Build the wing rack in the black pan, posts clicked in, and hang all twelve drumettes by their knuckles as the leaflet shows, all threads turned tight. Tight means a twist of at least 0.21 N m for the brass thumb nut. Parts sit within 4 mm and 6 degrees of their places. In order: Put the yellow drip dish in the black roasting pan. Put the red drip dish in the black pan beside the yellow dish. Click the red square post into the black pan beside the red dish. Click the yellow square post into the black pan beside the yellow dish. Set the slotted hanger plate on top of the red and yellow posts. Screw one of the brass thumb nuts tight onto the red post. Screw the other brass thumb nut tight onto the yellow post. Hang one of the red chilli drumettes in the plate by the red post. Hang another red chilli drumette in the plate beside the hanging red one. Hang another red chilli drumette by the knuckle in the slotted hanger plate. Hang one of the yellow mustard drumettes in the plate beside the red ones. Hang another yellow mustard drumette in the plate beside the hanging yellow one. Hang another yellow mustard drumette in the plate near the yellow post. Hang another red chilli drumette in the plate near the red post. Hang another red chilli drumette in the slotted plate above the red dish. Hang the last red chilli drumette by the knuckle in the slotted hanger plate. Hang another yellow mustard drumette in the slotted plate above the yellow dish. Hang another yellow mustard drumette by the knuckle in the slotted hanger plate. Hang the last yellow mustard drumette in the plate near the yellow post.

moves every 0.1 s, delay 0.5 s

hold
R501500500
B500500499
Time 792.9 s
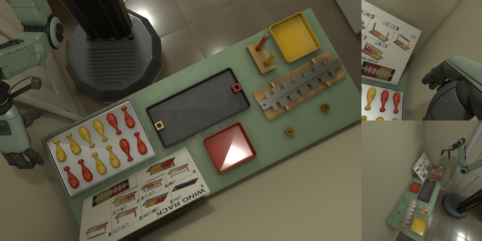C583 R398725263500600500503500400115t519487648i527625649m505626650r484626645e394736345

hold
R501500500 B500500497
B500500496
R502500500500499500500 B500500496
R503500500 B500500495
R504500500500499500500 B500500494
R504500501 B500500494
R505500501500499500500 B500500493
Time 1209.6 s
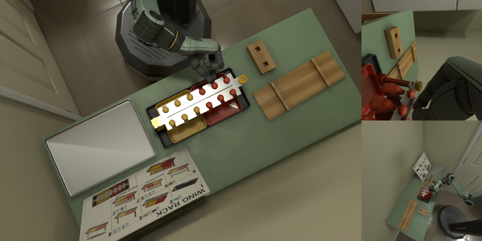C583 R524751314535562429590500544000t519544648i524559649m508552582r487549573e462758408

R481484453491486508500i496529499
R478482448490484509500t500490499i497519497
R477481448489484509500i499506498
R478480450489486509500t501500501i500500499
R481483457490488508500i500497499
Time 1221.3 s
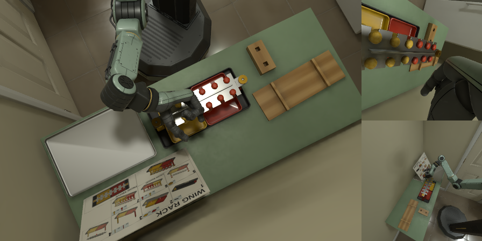C583 R507735272552551431558537572039t519516648i520597650m508552590r487548580e460737360

hold
hold
hold
hold
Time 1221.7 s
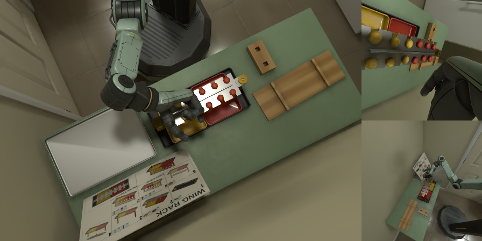C583 R507735272552551431559537572039t519516648i520596650m508552590r487548580e460737360

hold
hold
hold
hold
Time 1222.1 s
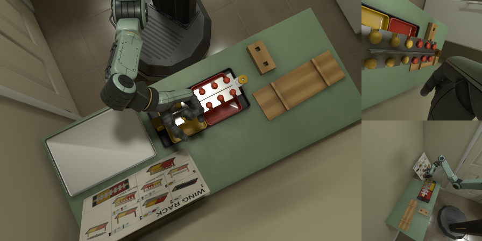C583 R507735272552551431559537572039t519516648i520596650m508552590r487548580e460737360

done
